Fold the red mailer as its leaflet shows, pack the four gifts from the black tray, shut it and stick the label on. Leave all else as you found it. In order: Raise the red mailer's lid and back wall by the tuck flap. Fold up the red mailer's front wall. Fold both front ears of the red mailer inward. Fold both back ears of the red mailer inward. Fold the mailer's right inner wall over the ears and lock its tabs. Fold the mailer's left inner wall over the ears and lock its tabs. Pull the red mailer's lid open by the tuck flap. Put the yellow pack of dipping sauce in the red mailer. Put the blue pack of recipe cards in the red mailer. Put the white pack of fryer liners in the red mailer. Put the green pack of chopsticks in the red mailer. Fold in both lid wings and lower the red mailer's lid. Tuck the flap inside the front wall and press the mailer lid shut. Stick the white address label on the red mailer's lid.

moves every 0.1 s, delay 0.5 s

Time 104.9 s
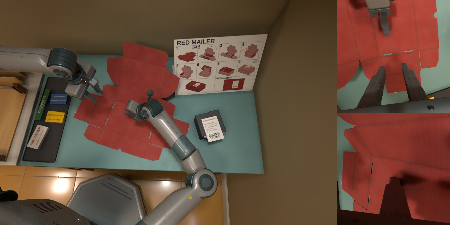C570 R444739337443578525574562475000e529696250 L421698333506600501468503405029e333625333

L514540439500500497495e545502498
L512540448e544506498
L509542463499500498495e539512500
L506543480
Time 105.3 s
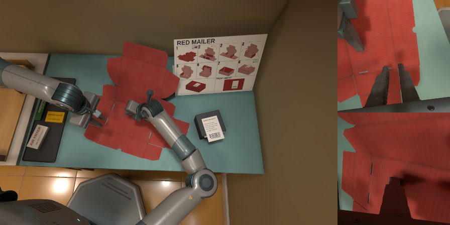C570 R444739337443578525574562475000e529696250 L425712309508600500468502405013e341625333

R498508499 L503537493
L501523499
hold
hold
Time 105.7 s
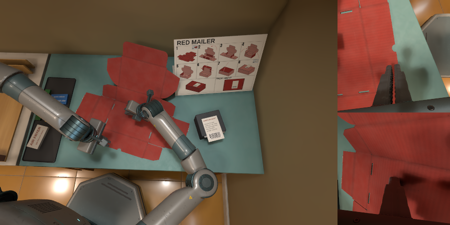C570 R444739337443578525574562475000e529696250 L429725292510599501468504405000e353625332

hold
hold
hold
L499499501
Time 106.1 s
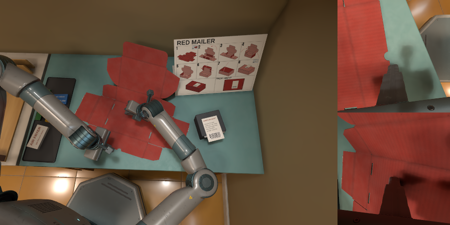C570 R444739337443578525574562475000e529696250 L430736289511599500468503405000e362632333

L500500503
L500500503
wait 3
R499508497 L500505495500499500500
R499508496499499499500 L501510491
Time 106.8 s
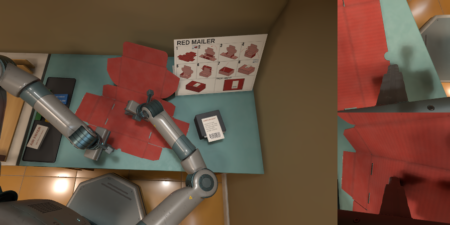C570 R444739337443578525574562475000e529696250 L430736289511599500468503405000e361632334

L501512492500499500500
L501509497
L501505504
L502502507
L502502508
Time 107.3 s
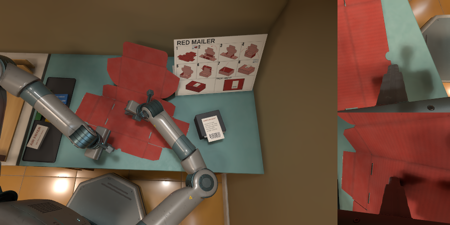C570 R444739337443578526574562475000e529696249 L430737289511599500468503405000e363633334

L502501506
R498508496498499499500 L501498505
L501494505
L502485507
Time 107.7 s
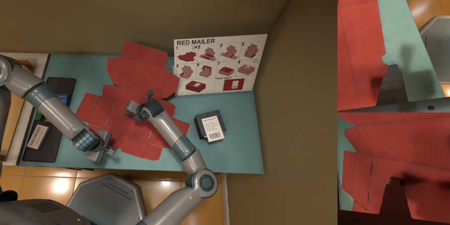C570 R444739337443578526574563476000e529696249 L431740287511599499469503405000e364634334

L503476509e490484495
L504470514
L506468518
L508468525
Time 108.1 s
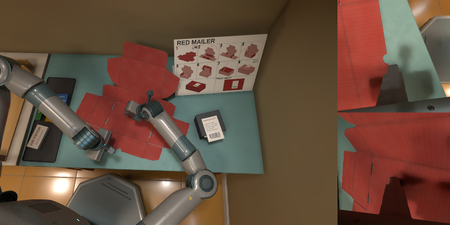C570 R444739337443578526574563476000e529696249 L431740288510599498469501405000e363634334

L508474526
L504492512
L497513493
L493529480e517505499
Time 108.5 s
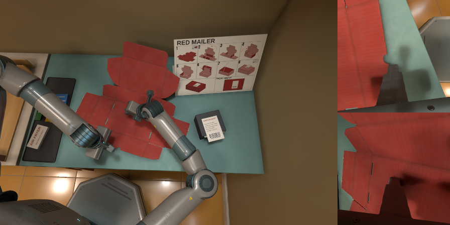C570 R444738337443578526574563476000e529696249 L432732290510599498469501405000e359630333

L492536477502500499500e521508500
L494535482504500498500
L496530489507499498500
R498508496 L500518500510499496500
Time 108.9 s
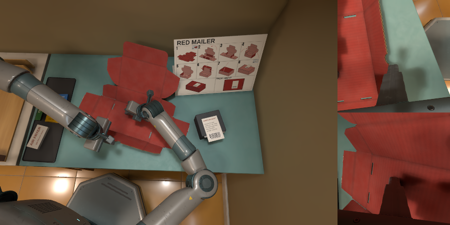C570 R444739337443578526574563476000e529696249 L433725295510599498469501405000e357628333

L503505512513498494500
L505489517515498493500
L506479519516498494500
L507474522516498495500
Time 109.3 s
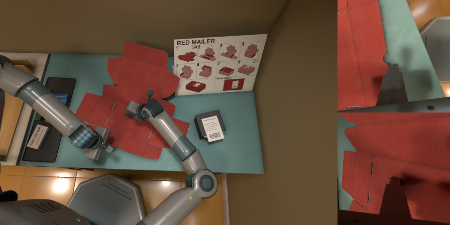C570 R444739337443578526574563476000e529696249 L431735288511599500469504405000e363630332

L508476526514498495500
L509475530509498494500e485484495
L510473533504498494500e471488502
L510477537501499495500e466494506
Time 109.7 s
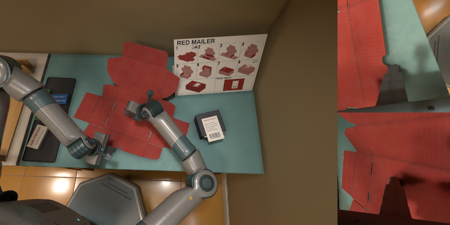C570 R444739337443578526574563476000e529696249 L432738290518597517472521406000e369626328

L510485538e473502508
L511497539e483509510
L511506538e490514512
L510513535e496518512
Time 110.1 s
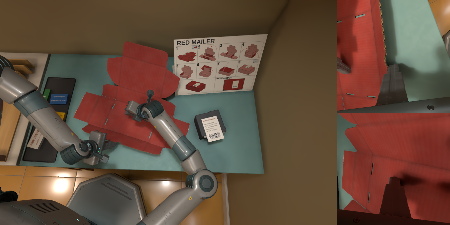C570 R444739337443578526574563476000e529696249 L434730297523593530475535410000e368620325

L508515528e499517510
L503505511e500507504
L497492493e500494497
L492484478e501486492
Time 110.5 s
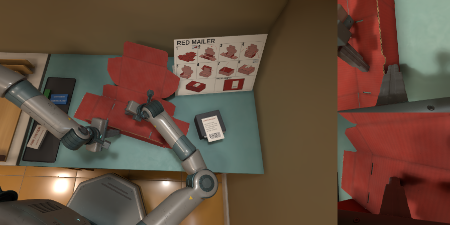C570 R444738337442578526574563476000e529696249 L438725309527592530477536410000e359620328

L489484467e504483489
L487492462500500500500e509488490
R499504496 L485498464e509492493
R505483494 L473485479498497500500e484486494
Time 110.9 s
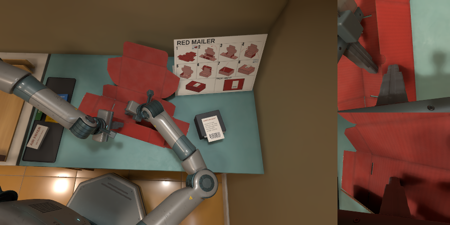C570 R444739337443578526574563476000e529696249 L441729318527592530477536410000e358624330

R512460490498499498500 L460468496497492500500e454479494
R524444480497500495500 L451463508492480499500e437480495
R533445468496500491500 L449472512488469498500e439490498
R543463455494499487500 L453486513485460498500e448500502
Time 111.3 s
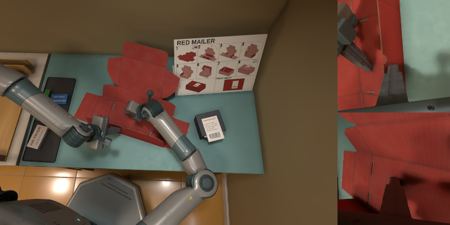C570 R444739337443578526574563476000e529696249 L437725307527591531478537410000e360619327

R549478447493499485500 L458495514484457498500e455506504
R553488442492499483500 L462498513483457499500e459509504
R554490439492499483500 L463499513483457498500e458510503
R554490438492499482500 L463499512484457498500
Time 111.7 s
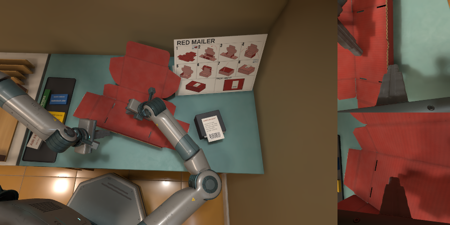C570 R450726333445580524576560475000e533685246 L424716306524593529491532406000e342612325

R553491438492499482500 L463500512484457498500
R552494440492499482500 L464502512484458499500
R549501444492499483500 L465509512484459499500e458520500
R539518456493499487500 L471523510487465499500
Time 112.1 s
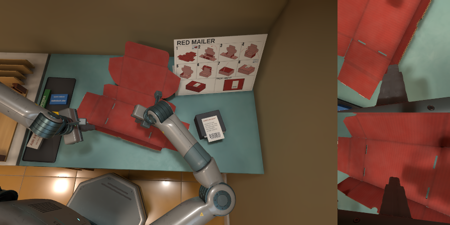C570 R467718315460590517586543471000e541674233 L410713311513597520540513409000e326614326

R526535471495500491500e507510479 L477538507490473499500e477534512
R513548485e505519488 L486550504495485500500e490542520
R506550494e503521494 L493552502498493500500e500540521
R501536497 L497537500e505525514
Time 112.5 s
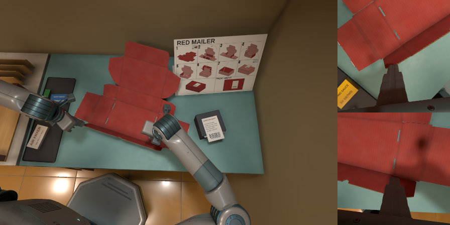C570 R485715294480598509593522470000e547668219 L397714316509599505581496441000e310620326

L499517499
hold
R499500499
hold
